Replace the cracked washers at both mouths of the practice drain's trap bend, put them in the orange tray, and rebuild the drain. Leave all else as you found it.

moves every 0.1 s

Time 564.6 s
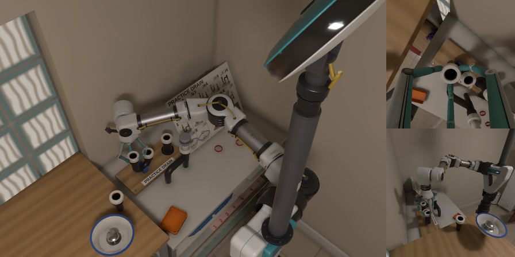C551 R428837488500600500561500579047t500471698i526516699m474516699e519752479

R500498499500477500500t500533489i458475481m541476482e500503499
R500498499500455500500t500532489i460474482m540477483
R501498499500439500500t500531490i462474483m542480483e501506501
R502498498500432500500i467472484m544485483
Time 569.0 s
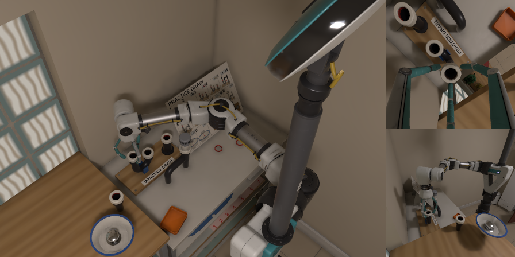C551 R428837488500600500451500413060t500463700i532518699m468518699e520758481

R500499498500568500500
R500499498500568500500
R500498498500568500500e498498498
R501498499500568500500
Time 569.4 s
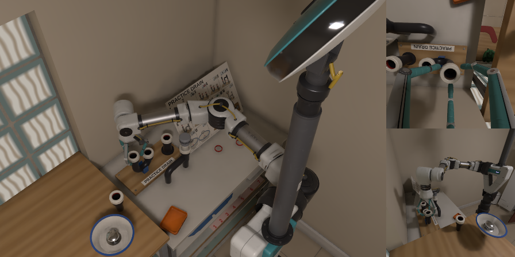C551 R428837488500600500403500477060t500463700i532518699m468518699e520757480

R500498499500568500500e498495497
R500499498500568500500
R500499498500568500500
R501499499500568500500e498496498
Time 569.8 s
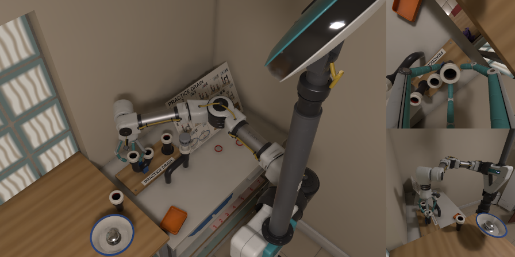C551 R428837488500600500417500555060t500463700i532518699m468518699e520756480

R501499499500568500500
R500498499501568500500
R500499498501568500500
R500499498501568500500e497496497
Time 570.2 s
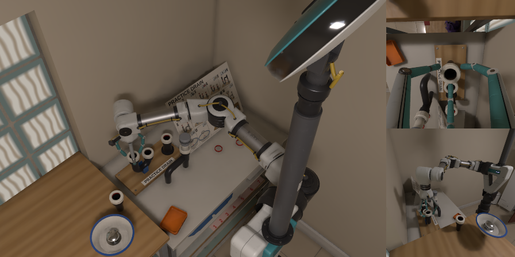C551 R428837488500600500484500599060t500463700i532518699m468518699e519754480

R500499498500568501500
R500498498500565501500
R501499499500546500500
hold
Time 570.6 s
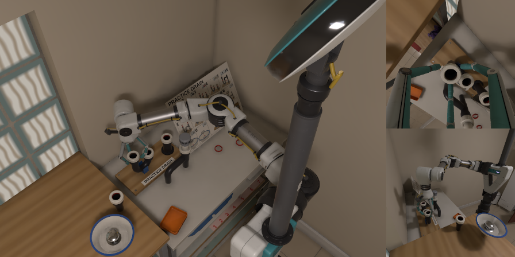C551 R428837488500600500556500583060t500463700i532518699m468518699e519753479

hold
hold
hold
R500498498500498500500t500503500i497499500m502499500
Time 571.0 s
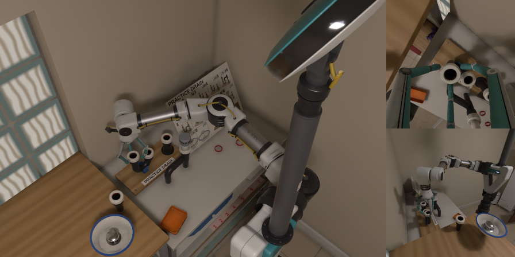C551 R428837488500600500561500579060t500463700i532518699m468518699e519753479

R500498498500496500500t500505500i496498500m504498500
R500499498500494500500t500505500i496498500e500499498
R500499498501490500500t500505500i496497500m504498500
R500499498501473500500t500504500i496498500m504498500
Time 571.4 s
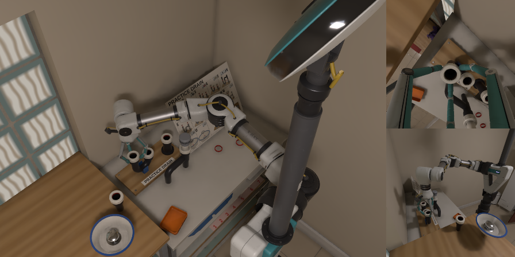C551 R428837488500600500553500585051t500469700i527516700m471516699e519752479

R500499498500453500500t500507498i492495498m508496498
R501499499500439500500t500519494i476485492m525486492e499506501
R501499499500434500500t500531489i462477484m540478484
R500498499500432500500i462477484m540478484
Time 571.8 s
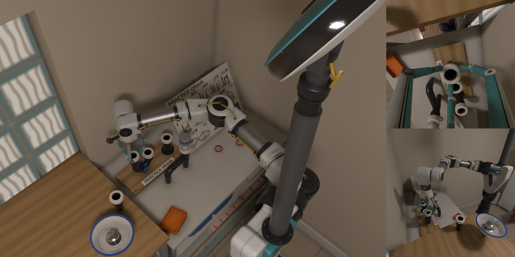C551 R428837488500600500485500599047t500472698i525515699m473516699e520753480

R500498499500432500500i464478484m539478484e499507500
R500498500500432500500t500528491i464478485m538478485
R500498500500432500500i465479486
R500498500500432500500t500529491e499506500
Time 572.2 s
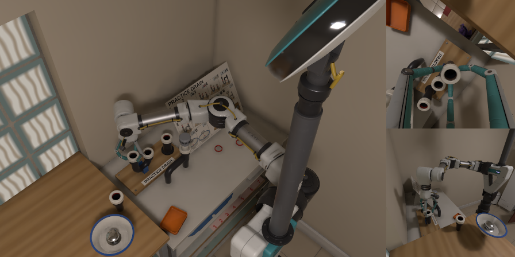C551 R428837488500600500417500556047t500471698i525515699m472515699e520756480

R500498500500432500500i465478485m539479484
R500498499500432500500
R499498499500432500500e496503498
R499498499500432500500t500530490i463479484
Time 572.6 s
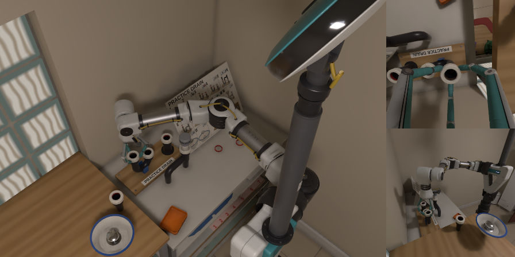C551 R428837488500600500402500478046t500471698i526514699m474516699e520757481

R499498499501431500500
R499498499500431500500t500531490i462479484m539477484
R499498498500432500500i461478484e497503498
R499498498500432500500
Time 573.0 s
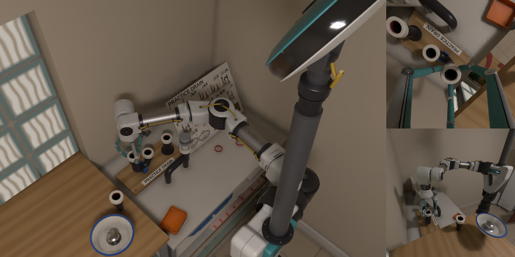C551 R428837488500600499450500413046t500471698i525515699m473516699e520759481

R499498498501432500500
R499498498501432500500e496502498
R499498498500432500500
R499498497500431500500
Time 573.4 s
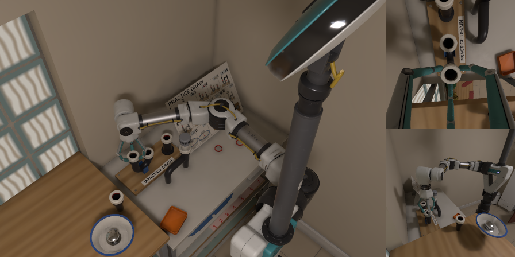C551 R428837488500600500529500404046t500471698i525515699m473516699e520759481

R499498497500431500500e498504499
R499498497500432500500
R499498497500436500500t500530490i462478484m539477484
R500498497500455500500
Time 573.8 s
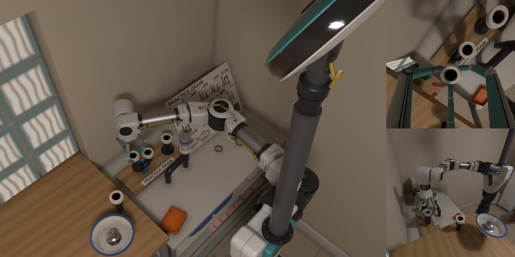C551 R428837488500600500589499454046t500471698i525515699m473516699e520760481

R500498497501476500500
hold
hold
Rt500531490i461478483m540476483
Rt500523493i470483489m531482489
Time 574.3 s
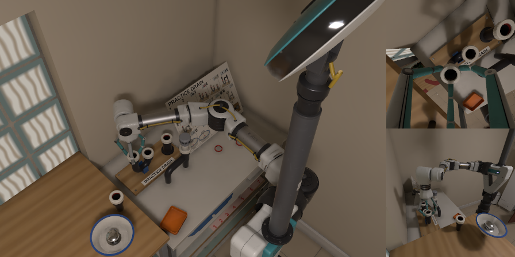C551 R428837488501600500594500466046t500471698i525515699m473516699e520761481

R500498497500503501500t500508498i489494497m511494497e500498500
R500498497500505501500t500499500i501500500m499500500
R500498498500506500500t500499500i501501500m499500500
R500499498500510500500t500498500i500501500m498500500
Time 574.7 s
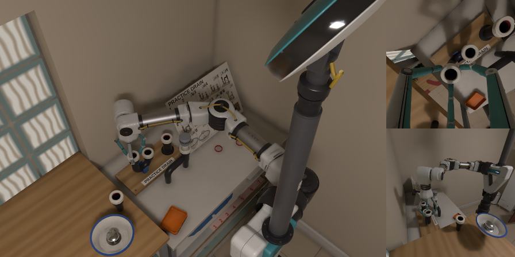C551 R428836488500600500592500461051t500469699i529516699m472517699e520760481

R500499498500527500500t500498500i500501500m498501500
R501499498500547500500t500497500i501502500m497502500e499499499
R501499498500561500500m498501500
R500498499500567500500
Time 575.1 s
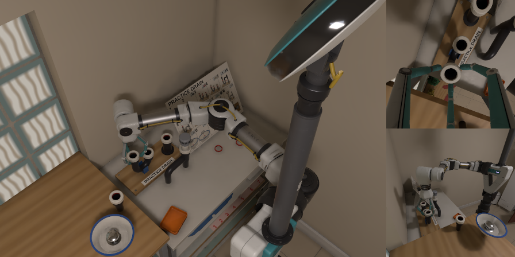C551 R428836488500600500558500418056t500466698i530517699m469518699e520759481

R500499499500568500500t500498500i502501500e498499498
R501499499500568500500t500498501
R501499499501568500500t500498501m499500501
R501499499501568500500e500499499
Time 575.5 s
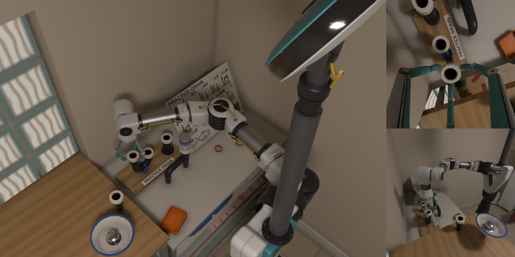C551 R428836488500600500479500402060t500464699i531518699m468518699e520759481

R500499499500568500500
R500498499500568501500e498496499
R500498498500568501500
R500498498500568500500
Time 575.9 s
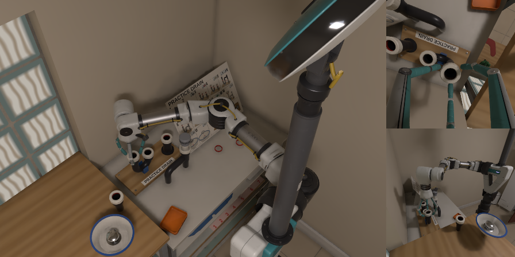C551 R428836488500600500414500448060t500464699i531518699m468518700e520758481

R500499498500568500500e496498497
R500499499500568500500
R501499499500568500500e498495498
R501499498500568500500
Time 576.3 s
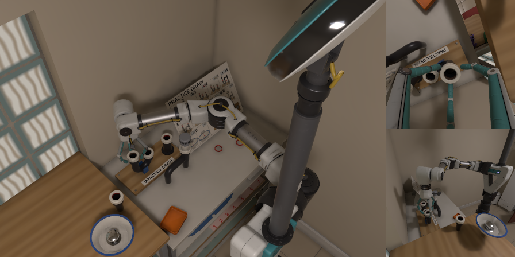C551 R428836488500600500404500528060t500464699i531518699m468518700e520756480

R500499498500568500500
R500499499500568500500e498498498
R500499499500568501500
R501498499501568501500
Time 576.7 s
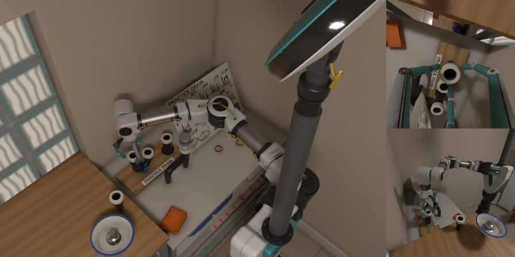C551 R428837488500600500455500589060t500464699i531518699m468518700e520755480

R501498498501568500500e499496498
R500498498500568500500
R500499498500568500500e497494496
R500499498500565500500
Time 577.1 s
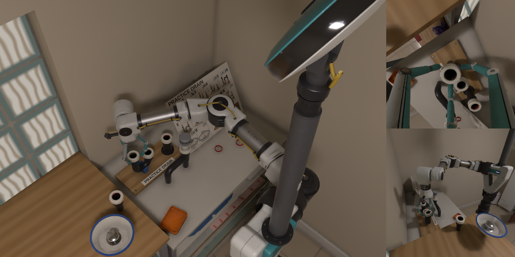C551 R428837488500600500535500594060t500464699i531518699m468518700e519753480

R500499499500546500500
hold
hold
R501498498
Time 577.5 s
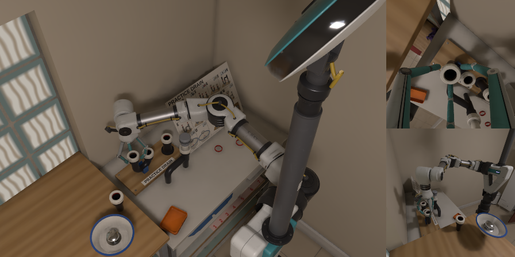C551 R428837488500600500561500579060t500464699i531518699m468518700e519752479

R501498498
Rt500503500i498499500m503499500
R500499498500498500500t500505500i496498500m505498500
R500499498500496500500t500505500m505497500
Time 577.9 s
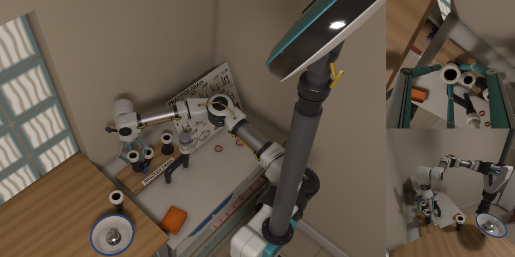C551 R428837488500600500560500580053t500467699i529517699m471517700e519752479

R500499498500494500500t500505500i496497500m505497500
R500499499501490500500t500501500i499499500m502499500
R500499499501473500500t500513497i483490496m518490495
R500499499500453500500t500526492i468481488m534481487e499503499
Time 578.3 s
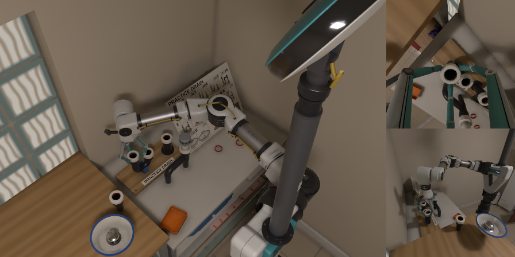C551 R428837488500600500542500591048t500470699i526516699m472515700e519753479

R500499499500439500500t500534488i459475482m544476481
R500498499500434500500t500531490i463476484m541478483
R501498499500432500500t500528491i466477486m539480485
R500498499500432500500t500527491i468477486m538481485e498506500
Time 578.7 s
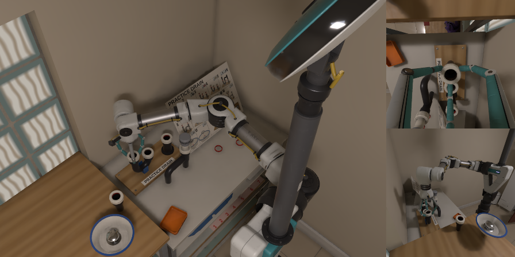C551 R428837488500600500465500594047t500471698i525517699m473514699e520754480

R500498499500432500500t500526492i469477487m537482486
R500498499500432500500i469478487
R500498499500432500500t500528491i467478486m538481485e498506500
R499498499500432500500
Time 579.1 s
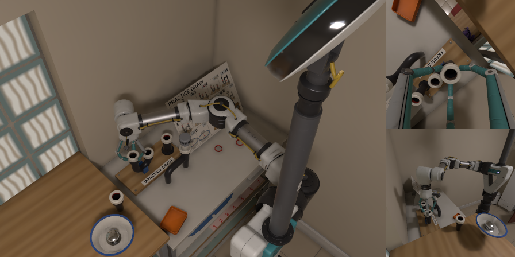C551 R428837488500600500408500538047t500471698i526516699m474515699e520756480

R499498499500432500500i466477486m538481485e496503498
R499498499500432500500
R499498498500432500500t500530490i464477484m539481484
R499498498500431500500e498505499
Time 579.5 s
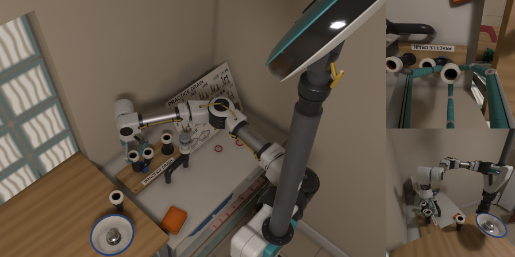C551 R428837488500600500409500458046t500470698i526515699m474515699e520757481

R499498498500431500500
R499498498501432500500t500531490i461477483m540479483
R499498498501432500500e497502498
R500498497501432500500t500532490i460476483m540478483
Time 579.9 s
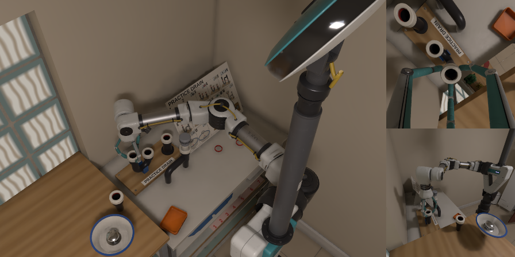C551 R428836488500600500469500405046t500471698i526515699m475515699e520759481

R500498497500432500500
R500498498500432500500
R500498498500432500500t500531490i462476483m540479483e498503499
R500498498501431500500
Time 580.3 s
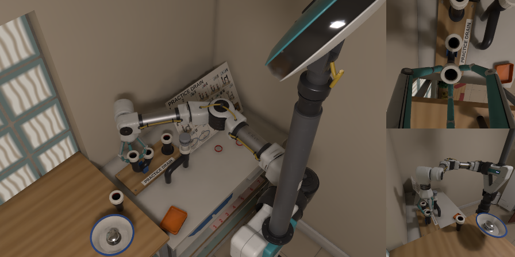C551 R428836488500600499548500412046t500471698i526515699m475515699e520760481

R500498498501431500500i462476484m539479484
R500498498500435500500e499504499
R500498498500455500500
R500498498500477500500
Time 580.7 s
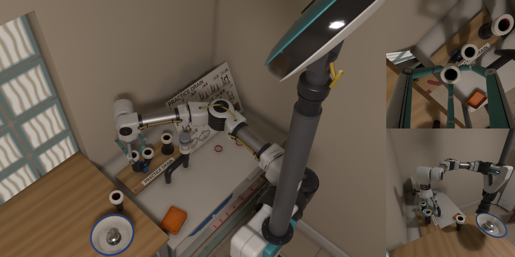C551 R428836488500600500593500462046t500471698i526515699m475515699e520760481

hold
hold
hold
R500498498500502500500t500523493i471482489m530484489
R500498498500504500500t500508498i490494497m510494497
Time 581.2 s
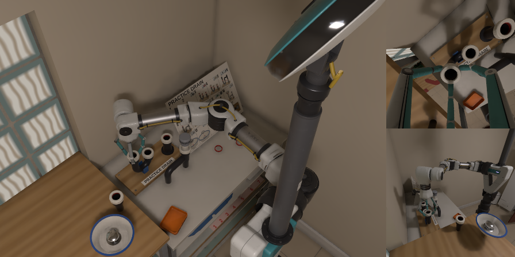C551 R428836488500600500594499465047t500471698i526515699m475515699e520760481

R500498498500506501500t500499500i500501500m499500500
R501498498501510501500t500499500i500501500
R501499499501527500500t500498500i500501500m498500500e500499499
R500499499500547500500t500498500i501501500m498500500
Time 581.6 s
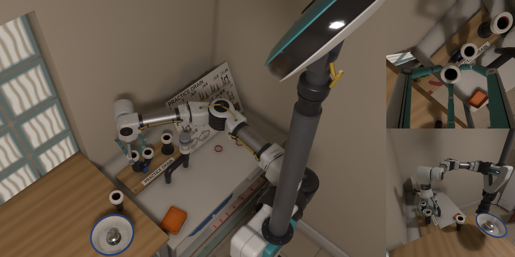C551 R428836488500600500588500452052t500468698i529516699m473517699e520760481

R500499499500561500500t500497500i502502500m496501500
R500499499500566500500t500498500i502502500e499498498
R501499499500568500500
R501498498500568500500t500499500m499501500
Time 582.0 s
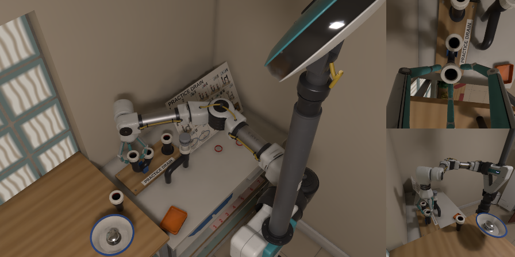C551 R428836488500600500530500405057t500466698i531518699m469518699e520759481

R501499498500568500500t500498501i501500500m499501500e497497498
R500499499500568500500
R500499499500568500500
R500499498500568500500
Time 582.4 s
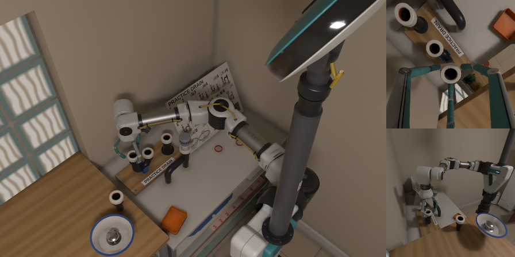C551 R428836488500600500451500413060t500464699i532518699m469518699e520758480

R501499498500568500500e498498499
R500499499500568500500
R500498499501568500500
R500498499501568500500e499498498
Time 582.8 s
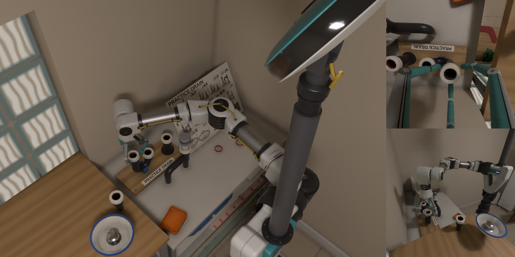C551 R428836488500600500403500477060t500464699i532518699m469518699e520757480

R501498498500568500500t500499500
R501499498500568500500e500496498
R501499498500568500500
R500499499500568500500e498495497
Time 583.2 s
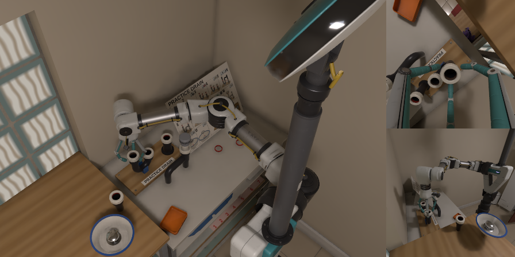C551 R428836488500600500417500555060t500463699i532518699m469518699e520756480

R500499499500568501500
R500498499501568501500
R501498498500568500500e498496498
R500499498500569500500
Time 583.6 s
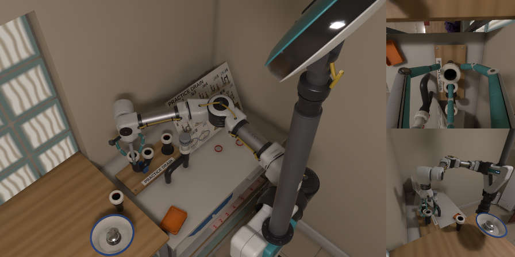C551 R428836488500600500484500599060t500463699i532518699m469518699e520754480

R500499499500569500500
R500499498500564500500e497496497
R500498499500545500500
R500498498501523500500
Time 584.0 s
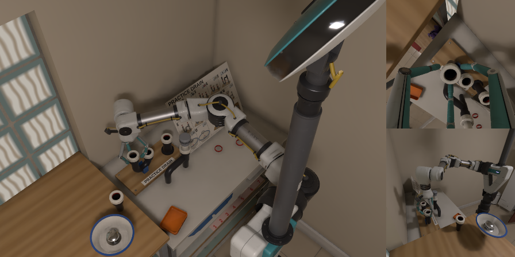C551 R428836488500600500555500583060t500463699i532518699m469518699e519752479

hold
hold
hold
R501499499500498500500t500503500i498499500m502499500
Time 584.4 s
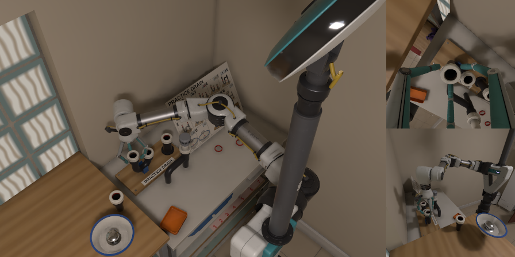C551 R428836488500600500561500579060t500463699i532518699m469518699e519751479

R501499499500496500500t500505500i496498500m504498500
R501499499500494500500
R500499498500490500500t500505500i496498500m504497500
R500499498500473500500t500504500i496498500m504497500
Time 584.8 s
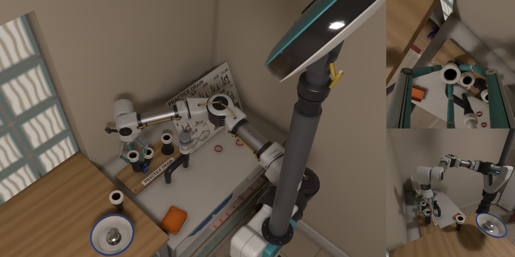C551 R428836488500600500555500583052t500468699i528516699m472516699e519752479

R500499499500453500500t500506499i493495499m508496499
R500499499500439500500t500519494i476485492m525486492e499506500
R500499499500434500500t500531489i462476483m541478483
R500498499500432500500t500533489i460476483m542477482
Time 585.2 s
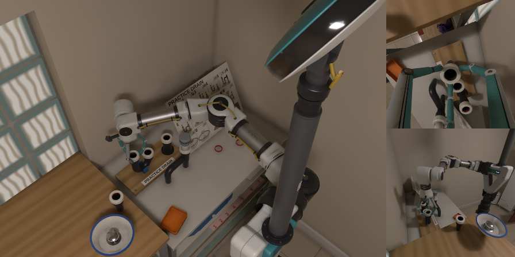C551 R428836488500600500495500600047t500471698i525515699m473515699e520754480

R500498499500432500500t500531490i462477484e500506500
R500498499500432500500
R500498499500432500500i463477484m541478483
R500498499500432500500t500530490e497504499
